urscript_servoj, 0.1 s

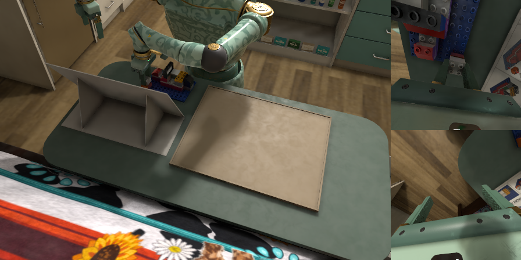R joints 139 74 -90 124 -120 134 -157, 455 -332 183, 0 0 -100, 35 94 0, 110. L joints 117 0 -93 96 126 -105 45, 477 -76 49, 0 -1 -100, 99 12 0, 30. Torso joints 91. Base. Camera 1272 590 957, -56 -31 -77, -50 87 2
servoj([2.4191, 1.2895, -1.5719, 2.1597, -2.0984, 2.3410, -2.7400]) # right
rq_move(0) # right
servoj([2.0334, 0.0058, -1.6147, 1.6718, 2.1951, -1.8336, 0.7905]) # left
rq_move(185) # left
set_torso([0.091])
set_base([0.000, 0.000, 0.0000])

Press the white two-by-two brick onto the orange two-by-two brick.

servoj([2.0261, 0.0057, -1.6188, 1.6738, 2.1843, -1.8289, 0.7904]) # left
rq_move(206) # left
